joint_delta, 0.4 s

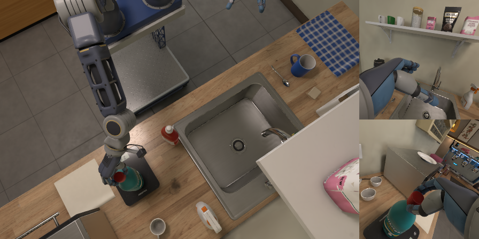R joints 20 41 4 81 114 -33 -63, 840 -402 292, 40 -3 -92, 20 -97 12, 29, tips 13 15 105, 20 57 106, 5 57 106, -9 34 51. L joints 21 -8 -9 138 123 41 -75, 625 218 476, 68 -60 -42, -71 -67 -21, 81, tips 13 10 103, 18 -89 104, 3 -89 105, -11 -90 102. Torso joints 707. Camera 960 -248 1109, -21 15 -97, 54 84 1

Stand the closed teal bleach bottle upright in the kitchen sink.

R502498503498503498494485t501518496i499492498m500490497r500501497
